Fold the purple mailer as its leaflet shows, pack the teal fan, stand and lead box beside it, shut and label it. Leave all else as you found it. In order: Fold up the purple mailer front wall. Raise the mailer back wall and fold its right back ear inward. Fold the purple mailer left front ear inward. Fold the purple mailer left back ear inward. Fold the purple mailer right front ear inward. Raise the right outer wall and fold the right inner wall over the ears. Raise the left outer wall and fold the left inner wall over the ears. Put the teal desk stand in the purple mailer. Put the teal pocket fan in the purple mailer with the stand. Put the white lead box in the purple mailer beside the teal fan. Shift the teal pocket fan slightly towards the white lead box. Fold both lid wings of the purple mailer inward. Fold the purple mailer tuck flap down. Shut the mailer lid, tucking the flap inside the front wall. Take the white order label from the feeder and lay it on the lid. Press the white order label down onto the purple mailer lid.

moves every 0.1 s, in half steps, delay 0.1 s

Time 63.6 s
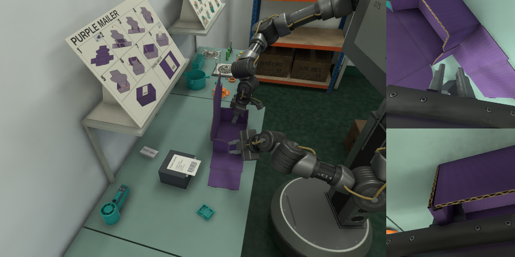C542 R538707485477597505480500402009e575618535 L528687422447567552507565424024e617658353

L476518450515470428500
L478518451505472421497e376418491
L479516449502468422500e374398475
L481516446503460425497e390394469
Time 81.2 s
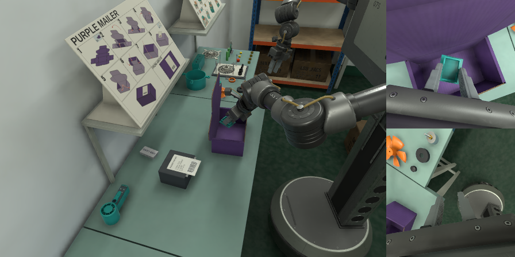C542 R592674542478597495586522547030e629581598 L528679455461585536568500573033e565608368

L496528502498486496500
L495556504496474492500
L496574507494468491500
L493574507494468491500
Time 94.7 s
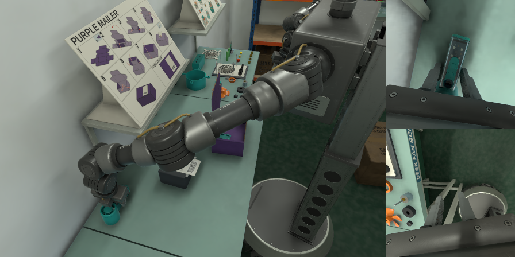C542 R605693566479597508597522493030e666599593 L420704373493597523597512479039e482611355

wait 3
L500500500500500500497
hold
hold
L500500500500500500497
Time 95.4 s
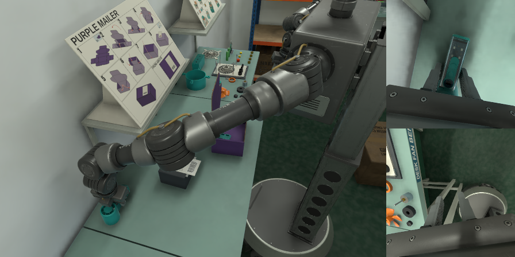C542 R605693566479597508597522493030e666599593 L420704373493597523597512479036e482610355

hold
L500500500500500500497
hold
L500500500500500500497
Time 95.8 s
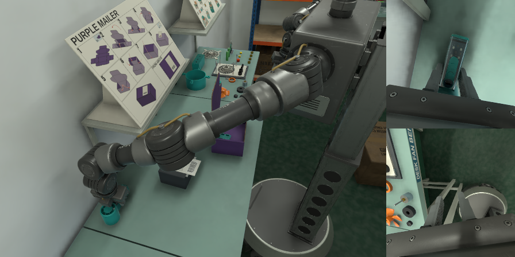C542 R605693566479597508597522493030e666599593 L420704373493597523597512479032e482610355

hold
L500500500500500500497
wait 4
L501478498
L502454494
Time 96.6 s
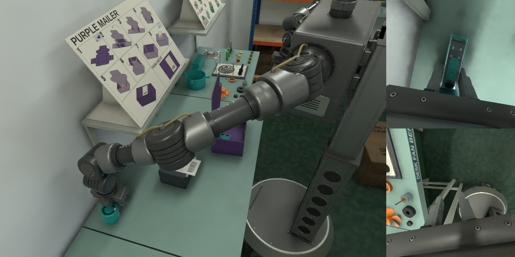C542 R605693566479597508597522493030e666599593 L420704373493597523597512479029e481610355

L501434491
L504434491
L503456495
L501482498
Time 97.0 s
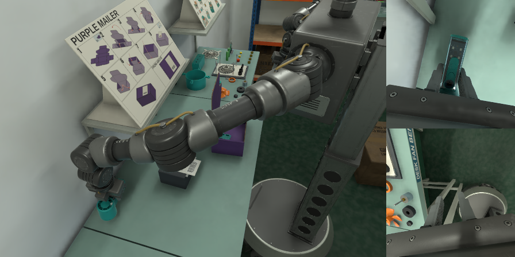C542 R605693566479597508597522493030e666599593 L420692372493597523597512479029e483604350

hold
L500502500
hold
B496500503
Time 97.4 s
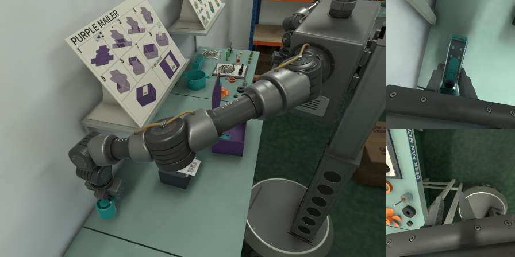C542 R605693566479597508597522493030e666599593 L420691372493597523597512479029e483603349

B485500512
B469499525
R503496495 L507496493 B454498537
B445498544
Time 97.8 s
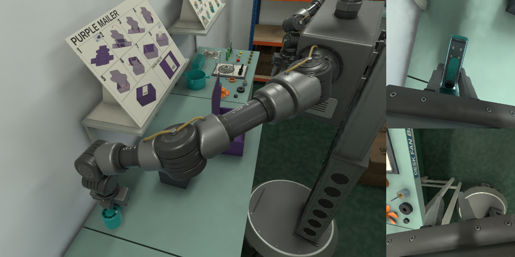C542 R605694563479598507598521496030e666599591 L427692364493597523598511482029e491603342

L507494493 B441498546
B444498544
L497500505498500499497 B452498538
B466499527
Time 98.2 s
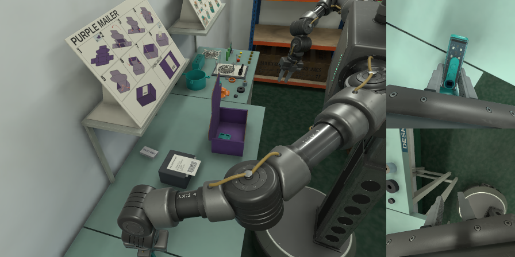C542 R611692547477597505597522510030e666599585 L463691324489597522599512496029e524603316

L495502504 B483500512
R498504503 L494502505500500500500
hold
hold
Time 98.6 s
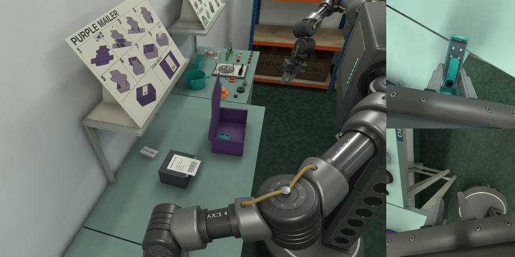C542 R613693543477597504597522513030e667599583 L472691316489597521599512499029e538603307

R500498500
hold
hold
hold
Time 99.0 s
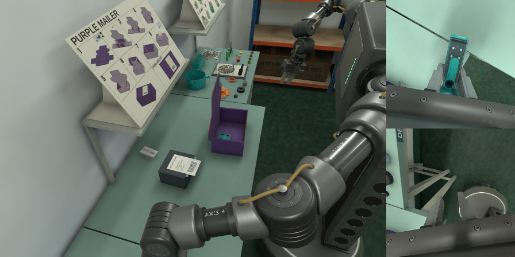C542 R613693543477597504597522513030e667599583 L472691316489597521599512499029e537603307

hold
hold
hold
hold
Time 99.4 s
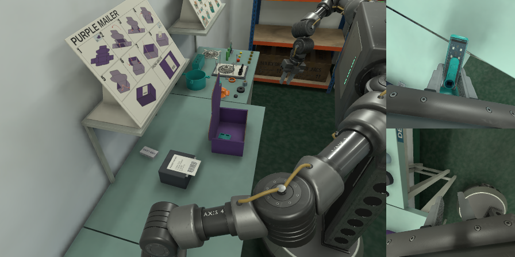C542 R612693544478597504597522513030e667599583 L472691316489597521599512499029e538603307

hold
hold
L522494546500502500500
L544488592500506500500
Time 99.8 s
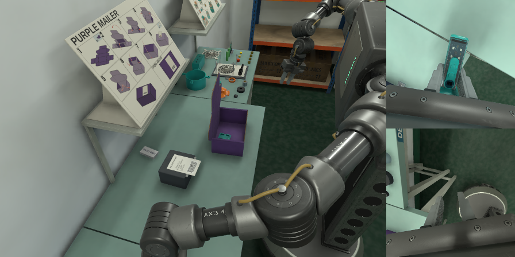C542 R612693544478597504597522513030e667599583 L472691317489597521599512499029e538603307

L558482617500508500500
L558480617501508498500
L558482617501506498500
L557482619501508498500
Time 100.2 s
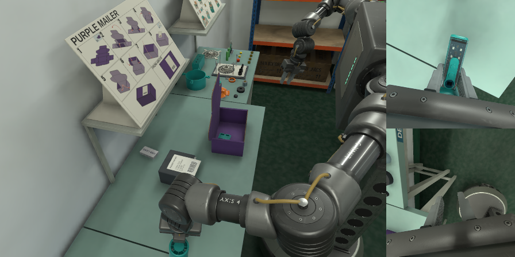C542 R613693544477597504597522513030e667599583 L483688339490597522599511494029e543602301

L559482615501508498500e487498513
L561480614501508498500e483498518
L564478616501508498500e475496526
L563478613502508497500
